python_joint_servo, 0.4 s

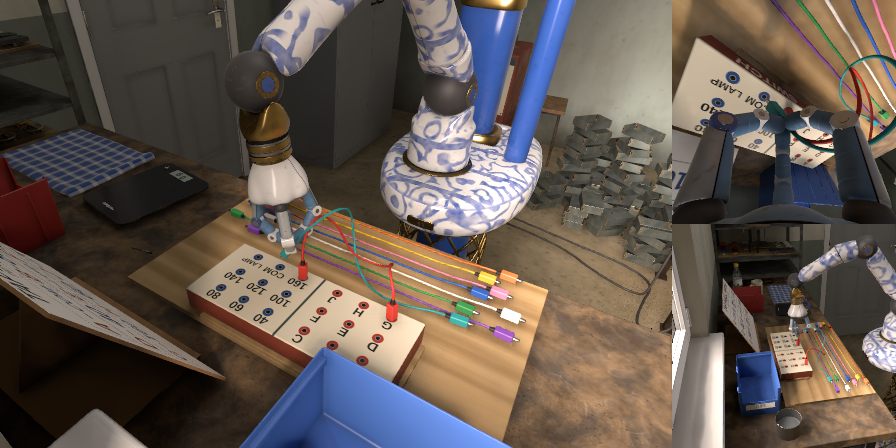R joints 10 33 -4 92 13 61 -120, 541 -63 102, -3 18 -98, -16 97 18, 1, tips 0 -7 130, 9 3 133, -8 3 133. Torso joints 576. Base. Camera 968 263 521, -71 -41 -58, -52 85 3
arm.servo_j([0.174, 0.568, -0.062, 1.598, 0.233, 1.060, -2.089])
arm.gripper.move(0.001)
arm.move_thumb(0.000, -0.007, 0.130)
arm.move_index(0.009, 0.003, 0.133)
arm.move_middle(-0.008, 0.003, 0.133)
torso.move(0.576)
base.move(0.000, 0.000, 0.000)

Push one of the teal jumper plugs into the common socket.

arm.servo_j([0.137, 0.576, -0.077, 1.621, 0.194, 0.999, -2.051])
arm.gripper.move(0.000)
arm.move_thumb(0.000, -0.002, 0.127)
arm.move_index(-0.002, -0.001, 0.125)
arm.move_middle(0.003, -0.002, 0.125)
